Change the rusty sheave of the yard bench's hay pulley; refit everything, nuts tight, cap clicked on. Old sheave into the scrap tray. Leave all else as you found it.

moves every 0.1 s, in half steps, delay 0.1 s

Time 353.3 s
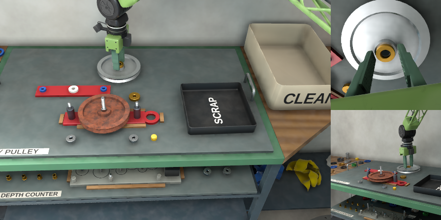C543 R466687504500600500524500597043e548555460

hold
R500484500
R499468498
R500452487
R497444470
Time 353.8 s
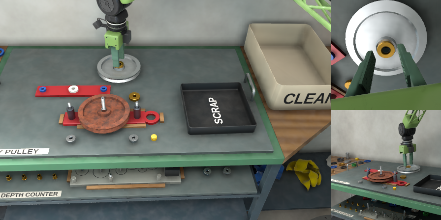C543 R466681503500600500524500597043e549551458

R496438441
R495442419500500500509
R492450404
R492456400
R492464396
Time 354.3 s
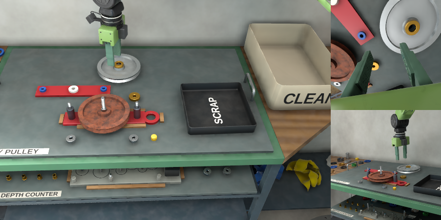C543 R465667481499600500524500597052e552537443

R493472393
R493478393
R493484393
R493494393
R491506398
